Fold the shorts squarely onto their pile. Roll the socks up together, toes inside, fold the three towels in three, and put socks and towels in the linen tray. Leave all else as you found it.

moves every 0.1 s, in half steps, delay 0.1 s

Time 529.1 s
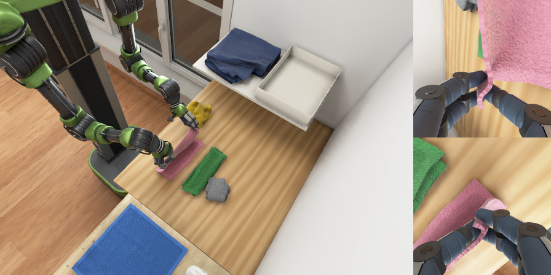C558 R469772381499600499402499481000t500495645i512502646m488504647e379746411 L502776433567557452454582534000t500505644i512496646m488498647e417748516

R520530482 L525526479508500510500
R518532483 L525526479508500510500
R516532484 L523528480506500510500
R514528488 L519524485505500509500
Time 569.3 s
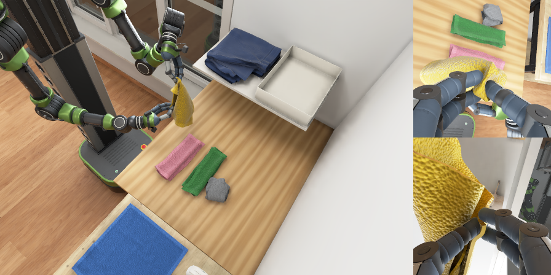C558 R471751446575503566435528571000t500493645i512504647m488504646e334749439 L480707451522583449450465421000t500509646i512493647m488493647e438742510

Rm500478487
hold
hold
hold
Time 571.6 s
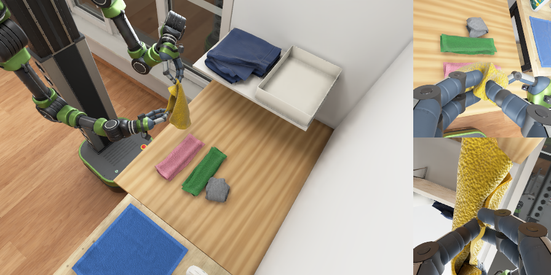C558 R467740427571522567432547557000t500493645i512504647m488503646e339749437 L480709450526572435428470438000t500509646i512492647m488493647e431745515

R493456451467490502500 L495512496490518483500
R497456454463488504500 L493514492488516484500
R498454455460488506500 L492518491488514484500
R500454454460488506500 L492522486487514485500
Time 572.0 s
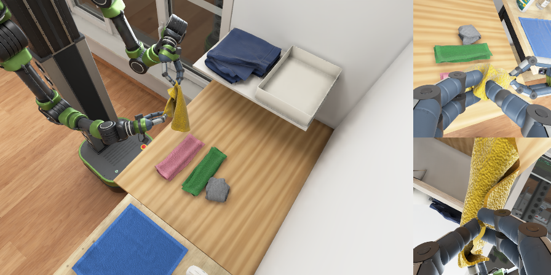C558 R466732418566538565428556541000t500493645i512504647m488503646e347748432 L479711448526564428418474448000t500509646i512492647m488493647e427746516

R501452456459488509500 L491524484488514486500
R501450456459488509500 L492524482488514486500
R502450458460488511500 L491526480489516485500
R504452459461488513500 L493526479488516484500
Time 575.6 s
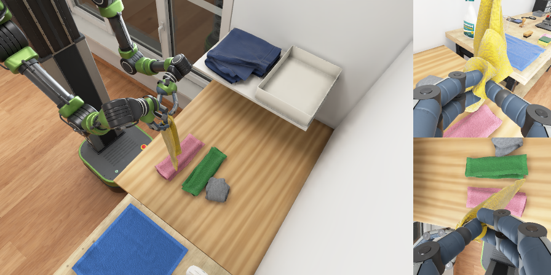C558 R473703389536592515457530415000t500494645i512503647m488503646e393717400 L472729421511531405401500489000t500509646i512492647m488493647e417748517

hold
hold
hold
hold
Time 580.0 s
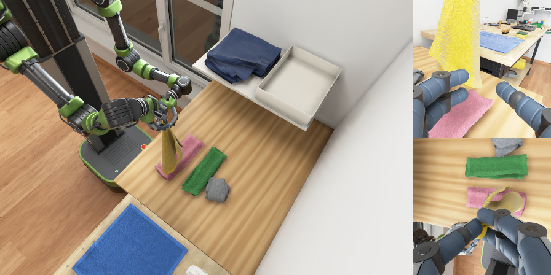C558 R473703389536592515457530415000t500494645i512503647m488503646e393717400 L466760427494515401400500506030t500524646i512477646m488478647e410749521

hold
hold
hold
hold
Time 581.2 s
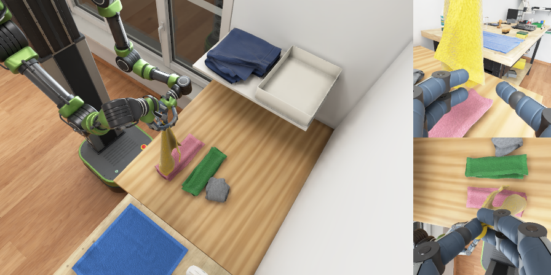C558 R473703389536592515457530415000t500494645i512503647m488503646e393717400 L466760427494515401400500506030t500524646i512477646m488478647e410749521

hold
hold
hold
hold
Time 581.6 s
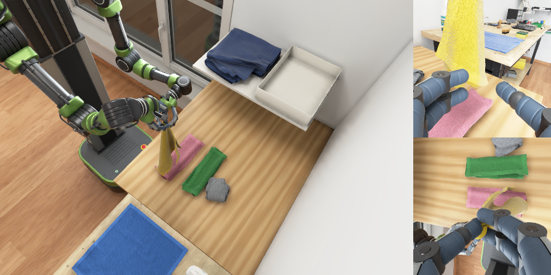C558 R473703389536592515457530415000t500494645i512503647m488503646e393717400 L466760427494515401400500506030t500524646i512477646m488478647e410749521

hold
hold
hold
hold
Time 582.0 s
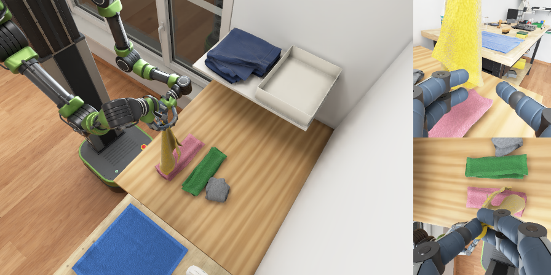C558 R473703389536592515457530415000t500494645i512503647m488503646e393717400 L466760427494515401400500506030t500524646i512477646m488478647e410749521

hold
hold
hold
hold
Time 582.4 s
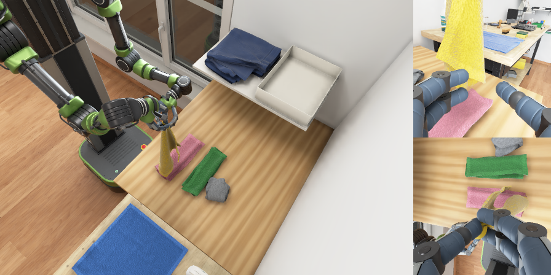C558 R473703389536592515457530415000t500494645i512503647m488503646e393717400 L466760427494515401400500506030t500524646i512477646m488478647e410749521

hold
hold
hold
hold
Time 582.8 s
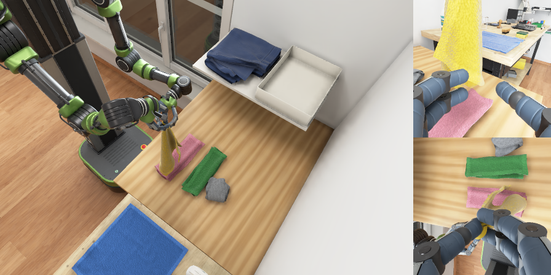C558 R473703389536592515457530415000t500494645i512503647m488503646e393717400 L466760427494515401400500506030t500524646i512477646m488478647e410749521

hold
hold
hold
hold
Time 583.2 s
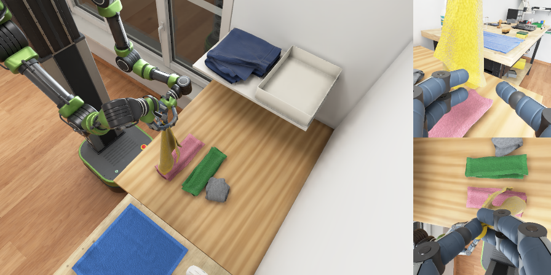C558 R473703389536592515457530415000t500494645i512503647m488503646e393717400 L466760427494515401400500506030t500524646i512477646m488478647e410749521

hold
hold
hold
hold
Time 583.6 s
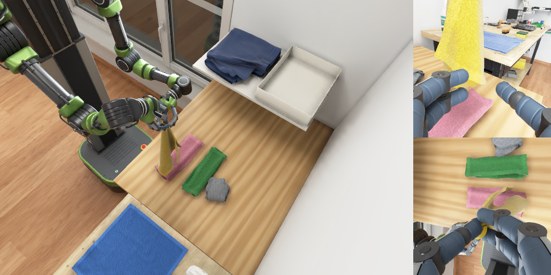C558 R473703389536592515457530415000t500494645i512503647m488503646e393717400 L466760427494515401400500506030t500524646i512477646m488478647e410749521

hold
hold
hold
hold
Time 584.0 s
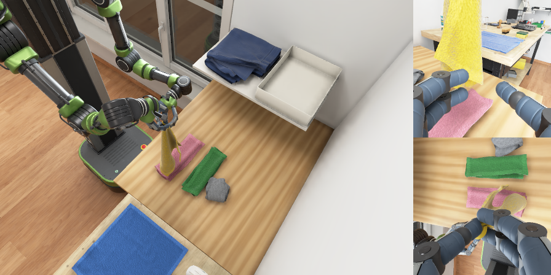C558 R473703389536592515457530415000t500494645i512503647m488503646e393717400 L466760427494515401400500506030t500524646i512477646m488478647e410749521

hold
hold
hold
hold
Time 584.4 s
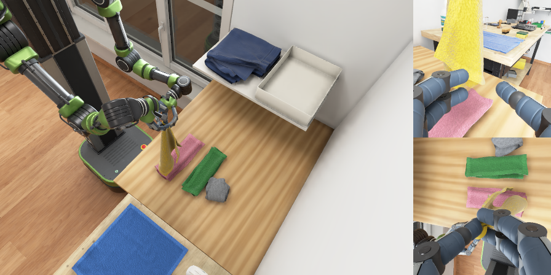C558 R473703389536592515457530415000t500494645i512503647m488503646e393717400 L466760427494515401400500506030t500524646i512477646m488478647e410749521

hold
hold
hold
hold
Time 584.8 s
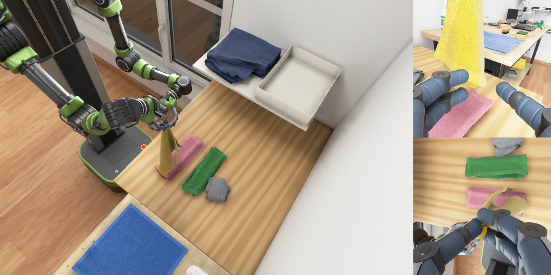C558 R473703389536592515457530415000t500494645i512503647m488503646e393717400 L466760427494515401400500506030t500524646i512477646m488478647e410749521

hold
hold
hold
hold
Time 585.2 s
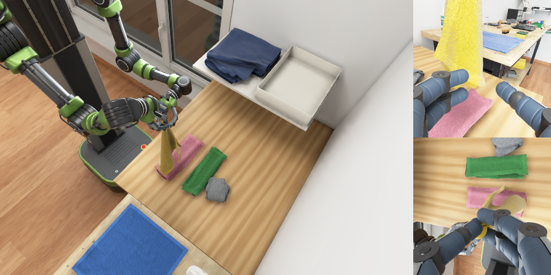C558 R473703389536592515457530415000t500494645i512503647m488503646e393717400 L466760427494515401400500506030t500524646i512477646m488478647e410749521

hold
hold
hold
hold
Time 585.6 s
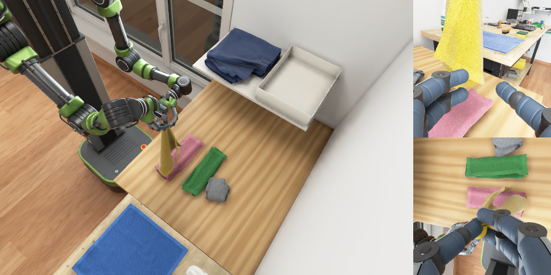C558 R473703389536592515457530415000t500494645i512503647m488503646e393717400 L466760427494515401400500506030t500524646i512477646m488478647e410749521

hold
hold
R497498502496498497500
R497498504493494492500
R498498505489490485500
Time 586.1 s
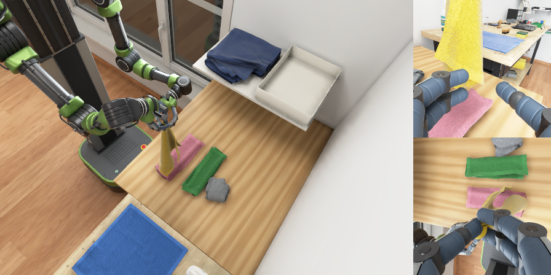C558 R473702389537592514458530414000t500494645i512503647m488503646e393717400 L466760427494515401400500506030t500524646i512477646m488478647e410749521

R501498506489486481500
R501498506487484477500
R500498504486484476500
R500498504485484477500
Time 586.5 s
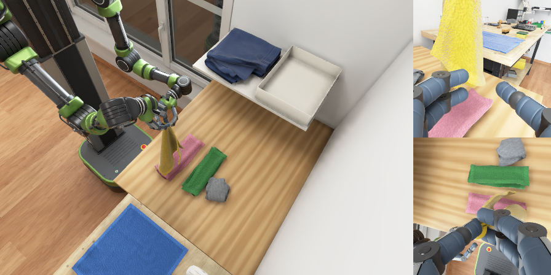C558 R473702390546588511468528410000t500494645i512503647m488503646e391720401 L466760427494515401400500506030t500524646i512477646m488478647e410749521

R501498506485484477500
R501498506485482477500
R501500506486482476500
R500498504486482476500
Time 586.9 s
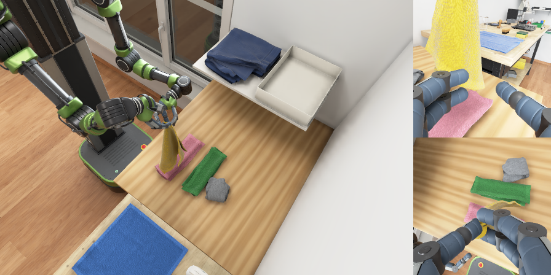C558 R474702391556582509481524405000t500494645i512503647m488503646e388723403 L466760427494515401400500506030t500524646i512477646m488478647e410749521

R501498506486484476500
R501498506485484477500
R501500506485484477500
R501498506485484477500
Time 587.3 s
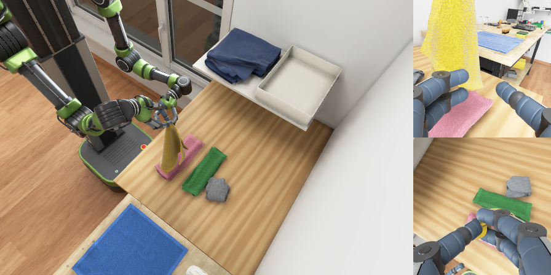C558 R475702392568573509494517402000t500494645i512503647m488503646e386725404 L466760427494515401400500506030t500524646i512477646m488478647e410749521

R501500506484486479500
R499498507479488482500
R499498507475490484500
R499498507472492486500
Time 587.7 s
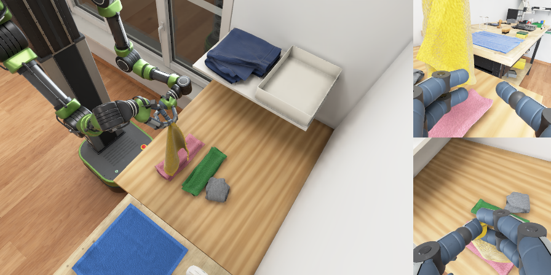C558 R476702392574567507502508400000t500494645i512503647m488503646e384727405 L466760427494515401400500506030t500524646i512477646m488478647e410749521

R501498506472492486500
R501498506472492486500
R501498506472494486500
R501498506472494486500
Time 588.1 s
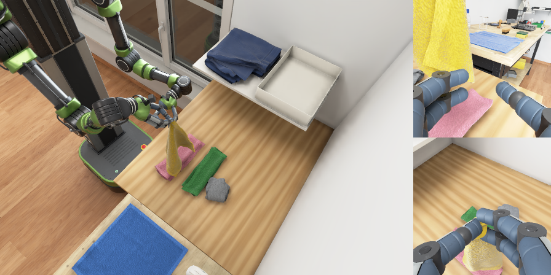C558 R476702393579561500507491401000t500494645i512503647m488503646e383729408 L466760427494515401400500506030t500524646i512477646m488478647e410749521

R499498507472494486500
R498498505472494486500
R500498504470494487500
R500500504470492487500
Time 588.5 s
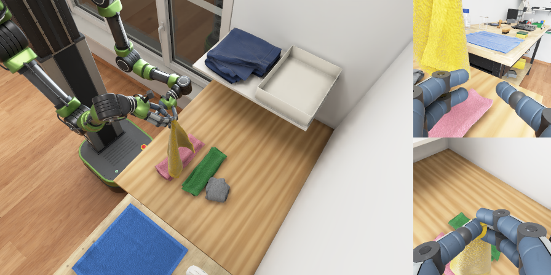C558 R477702394584553493509474404000t500494645i512502647m488503646e381731411 L466760427494515401400500506030t500524646i512477646m488478647e410749521

R501500506470492487500
R501500506472492486500
R499498507473494488500
R498498505475494489500
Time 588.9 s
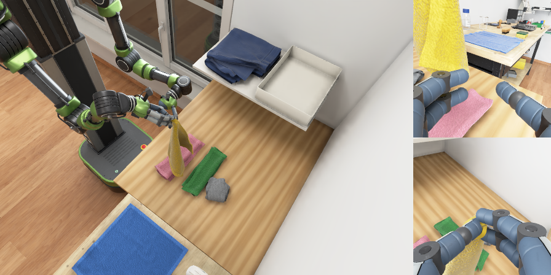C558 R478702394589545489510458410000t500494645i512502646m488503646e379733413 L466760427494515401400500506030t500524646i512477646m488478647e410749521

R498498505482496492500
R499498503488498495500i500476486
hold
hold
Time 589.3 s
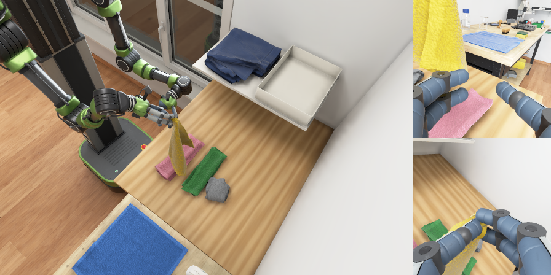C558 R478701395591540487510448415000t500494645i512502646m488503646e379734415 L466760427494515401400500506030t500524646i512477646m488478647e410749521

hold
hold
hold
hold
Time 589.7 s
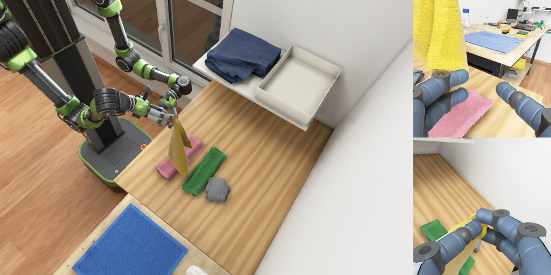C558 R478701395591540486510448415000t500494645i512502646m488503646e379734415 L466760427494515401400500506030t500524646i512477646m488478647e410749521

hold
hold
hold
hold
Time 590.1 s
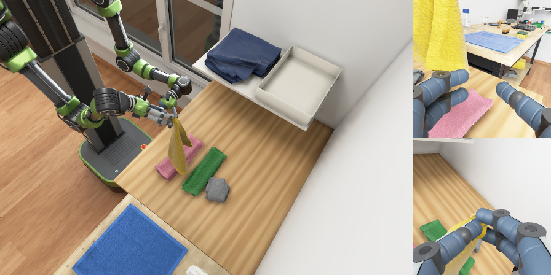C558 R478701395591540486510448415000t500494645i512502646m488503646e379734415 L466760427494515401400500506030t500524646i512477646m488478647e410749521

hold
hold
hold
hold
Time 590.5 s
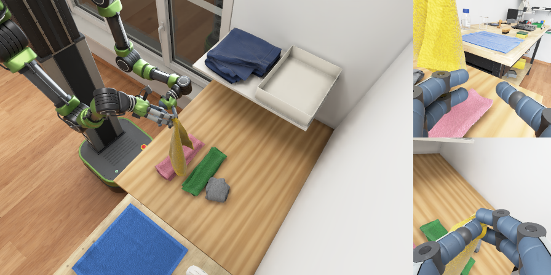C558 R478701395591540486510448415000t500494645i512502646m488503646e379734415 L466760427494515401400500506030t500524646i512477646m488478647e410749521

hold
R497498502499500498500
R497498502493498499500
R496498500484498500500
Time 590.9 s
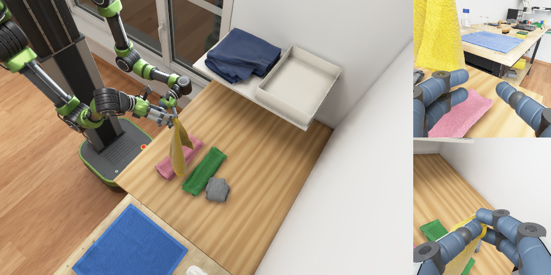C558 R478701395591540486510448415000t500494645i512502646m488503646e378734415 L466760427494515401400500506030t500524646i512477646m488478647e410749521

R496500500475498500500
R496500500467500498500
R496500500461500496500
R494498501458500498500
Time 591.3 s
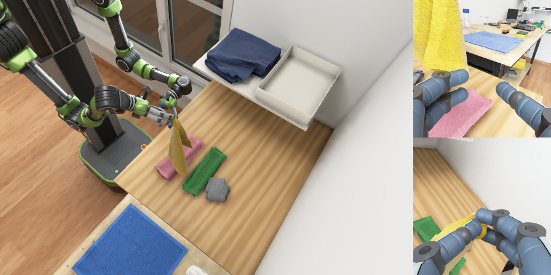C558 R478702394591537481510436424000t500494645i512502646m488503646e378735417 L466760427494515401400500506030t500524646i512477646m488478647e410749521

R494500501456498499500
R494500501457498501500
R496502500457498501500
R495500498456498504500
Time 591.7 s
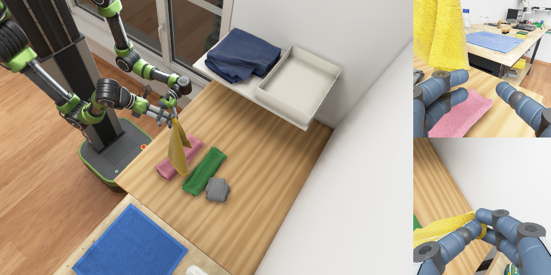C558 R477702394591531474511419442000t500494645i512501646m488503646e377737421 L466760427494515401400500506030t500524646i512477646m488478647e410749521

R493498499457498506500
R493500499458498507500
R494500501458498507500
R496500500457498510500
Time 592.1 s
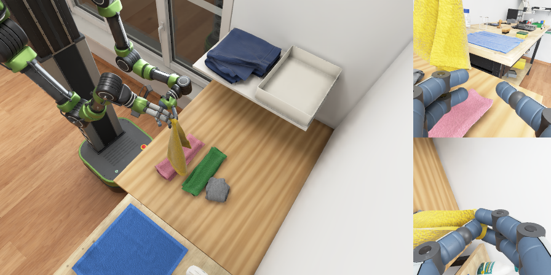C558 R477702394591526468514408464000t500495645i512501646m488503645e376738424 L466760427494515401400500506030t500524646i512477646m488478647e410749521

R495500498458498512500
R495500498460496511500
R493500499461496513500
R493498499462496514500
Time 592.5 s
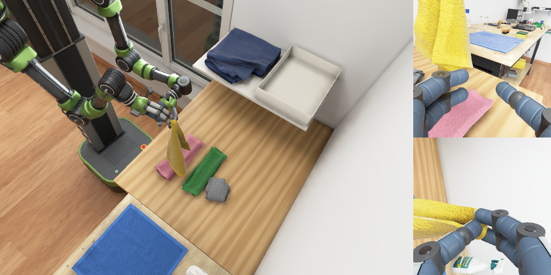C558 R476702393590523464521403489000t500495644i512501646m488503645e376738427 L466760427494515401400500506030t500524646i512477646m488478647e410749521

R493498499461498517500
R495500498461498517500
R495500498462498519500
R495500498463498521500
